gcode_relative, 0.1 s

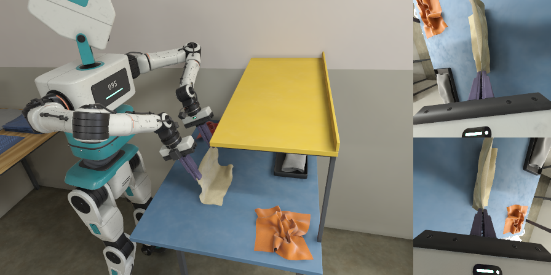R 467 -30 132, 39 11 -91, 91 10 40, 3. L 444 187 132, 41 -3 -91, -91 -10 -40, 3. Base. Camera 887 -815 841, -36 77 -52, 92 37 -9

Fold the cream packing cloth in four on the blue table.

T1 G91 G1 X-11.0 Y-1.0 Z-11.2 A-0.5 B2.4 C0.0 S5.8
T2 G91 G1 X-11.8 Y-1.1 Z-11.8 A0.0 B1.9 C0.0 S5.8
